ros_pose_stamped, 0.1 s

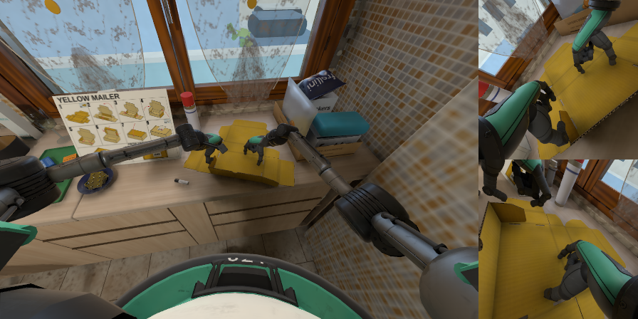R 557 -25 17, -17 17 -97, 72 70 0, 49, tips 15 2 125, 16 88 126, 6 44 73, -10 41 64, -22 39 58. L 511 131 73, 4 2 -100, -95 30 -4, 29, tips 15 -15 107, 16 -75 107, 6 -44 72, -9 -40 62, -21 -39 57. Base. Head 3 50. Camera 74 5 578, 64 4 -77, 6 -100 0
right_pose: {position: {x: 0.5565, y: -0.0249, z: 0.0170}, orientation: {x: -0.386, y: -0.914, z: -0.047, w: 0.114}}
right_gripper: {position: 0.0491}
right_thumb: {thumb_x: 0.0154, thumb_y: 0.0017, thumb_z: 0.1247}
right_index: {index_x: 0.0159, index_y: 0.0877, index_z: 0.1259}
right_middle: {middle_x: 0.0063, middle_y: 0.0440, middle_z: 0.0729}
right_ring: {ring_x: -0.0098, ring_y: 0.0408, ring_z: 0.0642}
right_little: {little_x: -0.0216, little_y: 0.0392, little_z: 0.0583}
left_pose: {position: {x: 0.5108, y: 0.1306, z: 0.0731}, orientation: {x: -0.592, y: 0.805, z: -0.007, w: 0.022}}
left_gripper: {position: 0.0294}
left_thumb: {thumb_x: 0.0146, thumb_y: -0.0154, thumb_z: 0.1072}
left_index: {index_x: 0.0163, index_y: -0.0754, index_z: 0.1067}
left_middle: {middle_x: 0.0062, middle_y: -0.0442, middle_z: 0.0722}
left_ring: {ring_x: -0.0093, ring_y: -0.0396, ring_z: 0.0622}
left_little: {little_x: -0.0215, little_y: -0.0388, little_z: 0.0566}
base: {forward: 0.0000, left: 0.0000, turn_left: 0.000}
head: {pan: 0.059, tilt: 0.876}

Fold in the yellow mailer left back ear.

right_pose: {position: {x: 0.5521, y: -0.0269, z: -0.0023}, orientation: {x: -0.387, y: -0.913, z: -0.041, w: 0.120}}
right_gripper: {position: 0.0500}
right_thumb: {thumb_x: 0.0147, thumb_y: 0.0033, thumb_z: 0.1243}
right_index: {index_x: 0.0150, index_y: 0.0908, index_z: 0.1258}
right_middle: {middle_x: 0.0064, middle_y: 0.0440, middle_z: 0.0721}
right_little: {little_x: -0.0213, little_y: 0.0392, little_z: 0.0584}
left_pose: {position: {x: 0.5640, y: 0.1529, z: 0.0758}, orientation: {x: -0.567, y: 0.823, z: -0.011, w: 0.035}}
left_gripper: {position: 0.0283}
left_thumb: {thumb_x: 0.0161, thumb_y: -0.0164, thumb_z: 0.1062}
left_index: {index_x: 0.0156, index_y: -0.0775, index_z: 0.1067}
left_middle: {middle_x: 0.0061, middle_y: -0.0434, middle_z: 0.0740}
left_ring: {ring_x: -0.0103, ring_y: -0.0397, ring_z: 0.0635}
left_little: {little_x: -0.0206, little_y: -0.0389, little_z: 0.0579}
